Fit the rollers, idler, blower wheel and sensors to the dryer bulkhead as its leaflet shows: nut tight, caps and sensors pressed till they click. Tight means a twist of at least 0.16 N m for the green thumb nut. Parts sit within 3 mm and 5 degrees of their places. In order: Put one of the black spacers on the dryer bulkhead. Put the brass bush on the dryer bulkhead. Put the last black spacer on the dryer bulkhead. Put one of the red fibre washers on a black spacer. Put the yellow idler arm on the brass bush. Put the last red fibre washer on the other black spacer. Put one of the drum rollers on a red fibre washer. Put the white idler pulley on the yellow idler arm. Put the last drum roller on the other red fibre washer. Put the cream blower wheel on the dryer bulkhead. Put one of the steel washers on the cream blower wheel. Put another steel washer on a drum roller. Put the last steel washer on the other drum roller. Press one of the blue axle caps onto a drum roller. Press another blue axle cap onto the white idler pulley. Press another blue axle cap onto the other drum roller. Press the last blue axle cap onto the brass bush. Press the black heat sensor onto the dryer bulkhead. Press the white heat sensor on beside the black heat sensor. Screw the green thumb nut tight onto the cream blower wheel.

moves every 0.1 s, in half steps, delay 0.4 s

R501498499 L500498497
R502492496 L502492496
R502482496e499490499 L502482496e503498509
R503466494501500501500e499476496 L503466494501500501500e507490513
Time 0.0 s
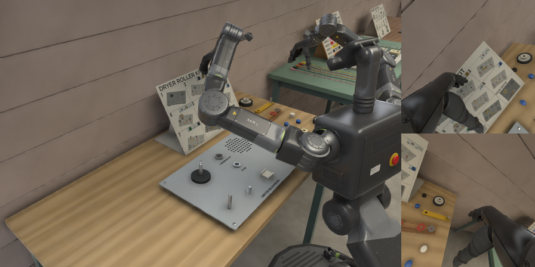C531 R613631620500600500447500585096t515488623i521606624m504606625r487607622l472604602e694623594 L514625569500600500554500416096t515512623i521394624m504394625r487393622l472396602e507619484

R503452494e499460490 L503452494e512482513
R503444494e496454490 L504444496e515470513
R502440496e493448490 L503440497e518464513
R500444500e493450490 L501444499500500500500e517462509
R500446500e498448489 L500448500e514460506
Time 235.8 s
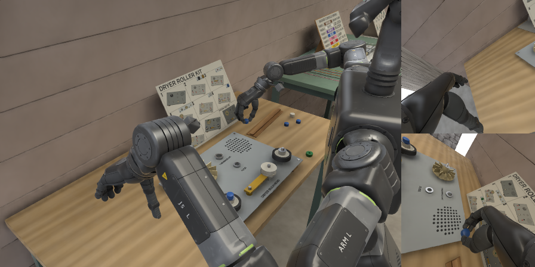C531 R544665547499600500403499474014t515532624i523560625m506561625r490542556l478542551e643599557 L463617376500600500582500443096t515512623i521394624m504394625r487393622l472396602e526608311

B496506484
B491512466
R502496496 B487518450
B485523439
B484525435
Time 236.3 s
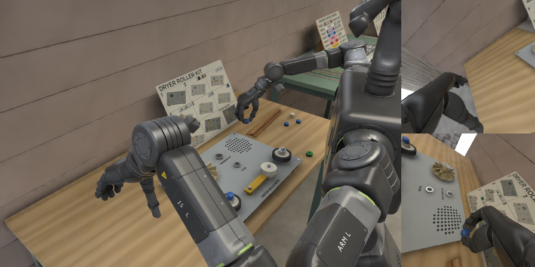C531 R545665547499600500403499475014t515532624i523560625m506561625r490542556l478542551e643599557 L463617377500600500582500442096t515512623i521394624m504394625r487393622l472396602e526608311

B483525433
B485523439
B488518451
B492513467
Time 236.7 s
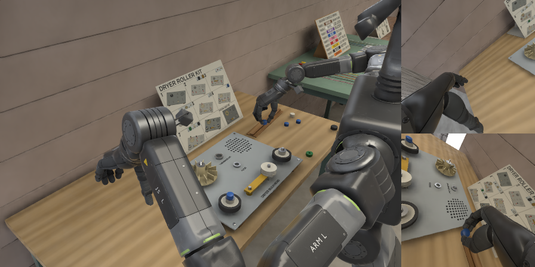C531 R567665545499600500401499490014t515532624i523560625m506561625r490542556l478542551e662599541 L459617388500600500572500430096t515512623i521394624m504394625r487393622l472396602e513608313

B496506483
hold
hold
hold
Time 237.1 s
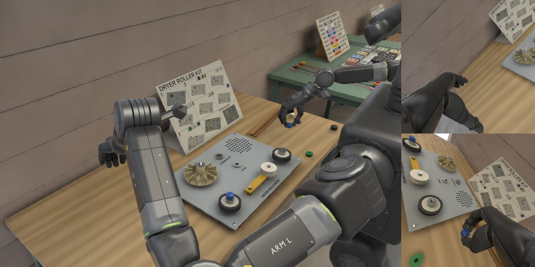C531 R589664537499600500400499506014t515532624i523560625m506561625r490542556l478542551e684599517 L457617401500600500559500419096t515512623i521394624m504394625r487393622l472396602e497608319

hold
hold
hold
hold
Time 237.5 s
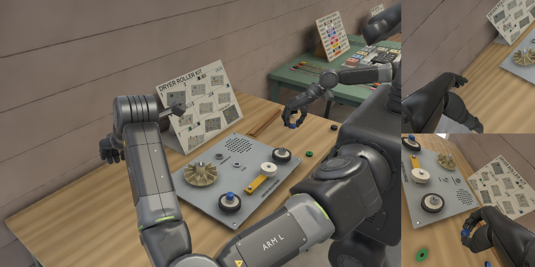C531 R591665537499600500400499508014t515532624i523560625m506561625r490542556l478542551e687599513 L456617403500600500558500418096t515512623i521394624m504394625r487393622l472396602e494609321

hold
R492500488
R482500473500498500500
R468498448500490500500
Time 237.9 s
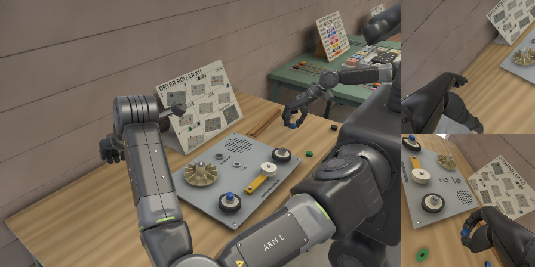C531 R591665537499600500400499508014t515532624i523560625m506561625r490542556l478542551e687599513 L456617403500600500558500419096t515512623i521394624m504394625r487393622l472396602e494608320

R458498429500480500500
R449498416500470500500
R446500411500464500500
R445500409500462500500
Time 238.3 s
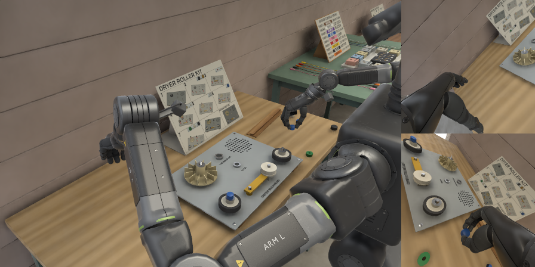C531 R589665535499600500400499508014t515532624i523560625m506561625r490542556l478542551e686599513 L457617403500600500558500419096t515512623i521394624m504394625r487393622l472396602e494608320

R443500408500462500500
R445498409499462499500
R445498409499460499500e421498539
R443498408499460501500i499491497m500493498r500501500
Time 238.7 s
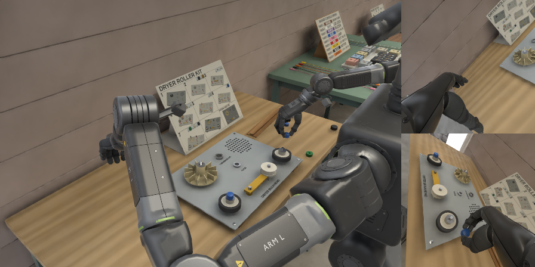C531 R580665520499600500400499490014t515532624i523560625m506561625r490542556l478542551e680600518 L456617403500600500558500419096t515512623i521394624m504394625r487393622l472396602e494608320

R445500409499462501500
R453506418500470500500
R460510431500478500500
R472516452
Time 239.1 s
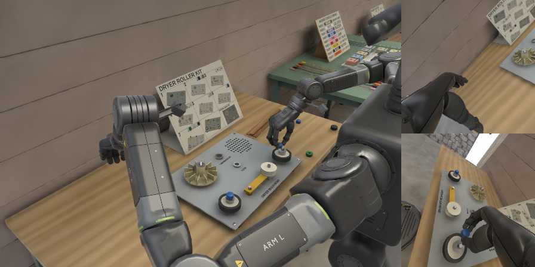C531 R568665499500600500408500461014t515532624i523560625m506561625r490542556l478542551e666601525 L456617403500600500558500419096t515512623i521394624m504394625r487393622l472396602e494608320

R484518471499496501500
R495512489
R500504497
hold
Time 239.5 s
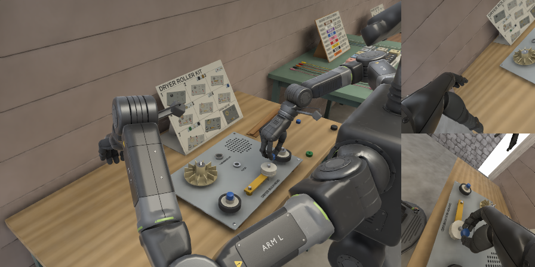C531 R559666484500600500417500445014t514532624i524560625m507561625r490543556l478542551e649602530 L456617403500600500558500419096t515512623i521394624m504394625r487393622l472396602e494609321

hold
hold
hold
hold
hold
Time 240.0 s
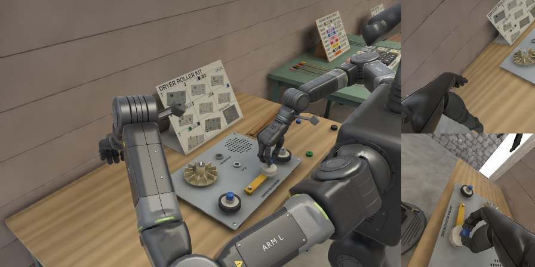C531 R558669482500600499417500444014t514532624i524560625m507561625r490543556l478542551e645603530 L456617403500600500558500419096t515512623i521394624m504394625r487393622l472396602e494609321

R504500502
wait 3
R500498500
Rt503516496m499492497
hold
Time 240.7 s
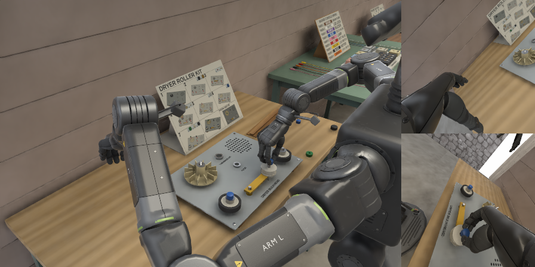C531 R558669482500600499417500444014t514532624i524560625m507561625r490543556l478542551e645603530 L456617403500600500558500419096t515512623i521394624m504394625r487393622l472396602e494609321

hold
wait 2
R501500501500500503500
R500502500500500506500
R501506501
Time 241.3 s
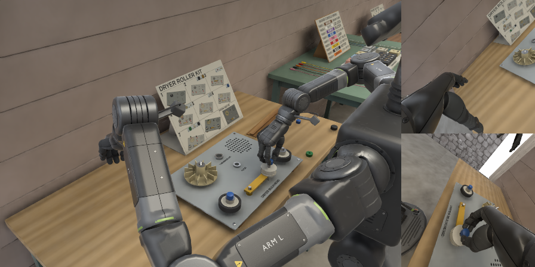C531 R558669482500600499417500444014t515532625i524560625m506561625r490543556l478542551e645603530 L456617403500600500558500419096t515512623i521394624m504394625r487393622l472396602e494609321

R503508500
R501510501
R500510500
R500508500
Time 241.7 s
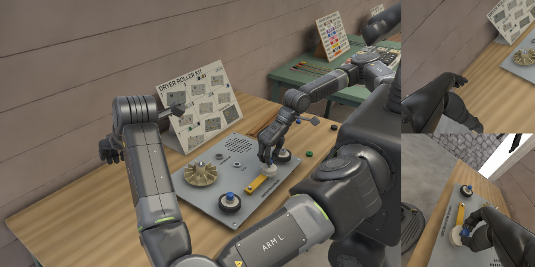C531 R557669482498600499417498444014t515532625i524560625m506561625r490543556l478542551e646604530 L456617403500600500558500419096t515512623i521394624m504394625r487393622l472396602e494609321

R503508500
R503504500
Rt501516495m500493497
hold
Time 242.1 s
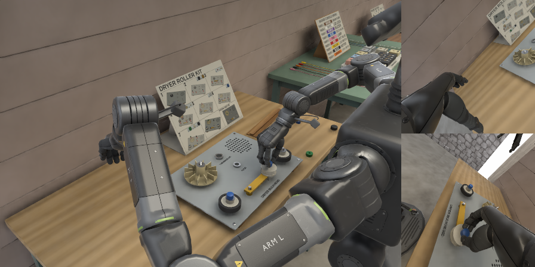C531 R557671482497600499417498444014t515532625i524560625m506561625r490543556l478542551e646605530 L456617403500600500558500419096t515512623i521394624m504394625r487393622l472396602e494609321

hold
R501506501t502522491i497488495m500490495
R501512501t502524491i497487495m500489495e499498501
R503516500
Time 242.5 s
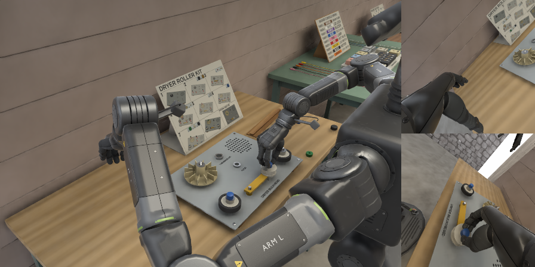C531 R558672482498600499417498444014t515532625i524560625m506561625r490543556l478542551e646605530 L456617403500600500558500419096t515512623i521394624m504394625r487393622l472396602e494609321

R503518500
R501520501
R501520501501500499500
hold
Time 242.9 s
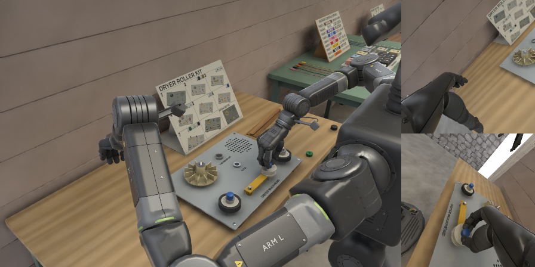C531 R557673482497600499417497444013t515532624i524560625m507560625r490543556l478542551e645605530 L456617403500600500558500419096t515512623i521394624m504394625r487393622l472396602e494609321

hold
R503512503
R503504503t502519493i499491497m499492496
R503500503t501506498i500497499m500497499
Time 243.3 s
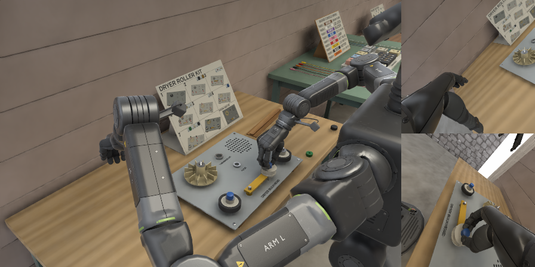C531 R557673482497600500417497444013t515532624i524560625m507560625r490543556l478542551e645605530 L457617403500600500558500419096t515512623i521394624m504394625r487393622l472396602e494608320

R501496501t500499500i500501500m500501500
Rt500499500i499501500
R503498500t500498500i499502500m500502500
Rt500498500i499502500m500502500
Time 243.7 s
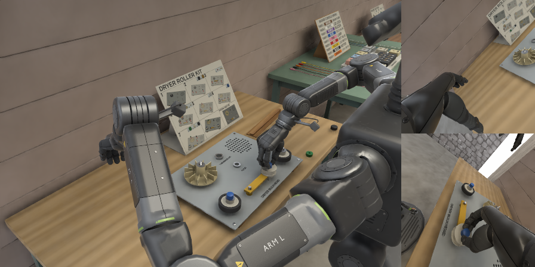C531 R557673482497600500417498444013t515532624i524560625m507561625r490543556l478542551e645605530 L456617403500600500558500419096t515512623i521394624m504394625r487393622l472396602e494608320

Rt500495500i500506500m500506500r500499501l500499501
Rt500495500i500508500m500508500r500500503
Ri500506500m500505500r500498506l500499504
Rr500499503l501499503
R501490501t500498500i500501500m500501500r500497504l501499506
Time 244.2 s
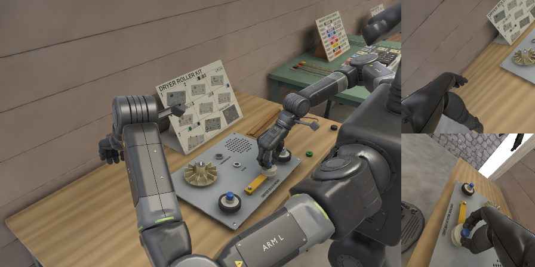C531 R557673482497600500417498444020t515528624i523563625m507564625r490543556l478542551e645605530 L456617403500600500558500419096t515512623i521394624m504394625r487393622l472396602e494608320

R503474503r500498504
R509456516500504500500l500499504
R520440536500510500500l500500502
R534444562500518500500r500501501
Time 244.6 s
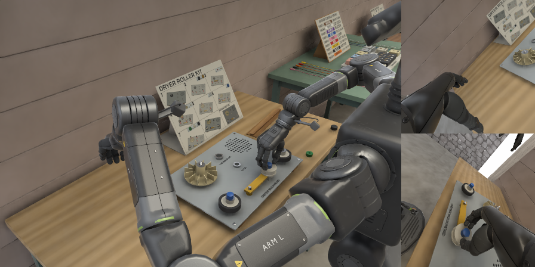C531 R558673482497600500417498444031t515524624i523570625m507570625r490541561l478540554e645605530 L456617403500600500558500419096t515512623i521394624m504394625r487393622l472396602e494608320

R547462585500524500500r500501501
R554484601499528499500
R558502608499530499500r500500501
R558512608499530499500
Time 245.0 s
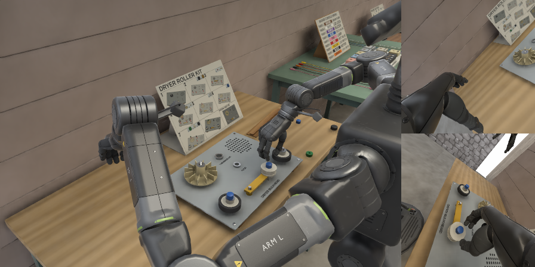C531 R560664486497600500415498448033t515523624i523570625m507571625r490539565l478539559e650602530 L456617403500600500558500419096t515512623i521394624m504394625r487393622l472396602e494608320

R556518606500530497500
R555518605501528499500
R556520606501528499500
R555520605500528500500
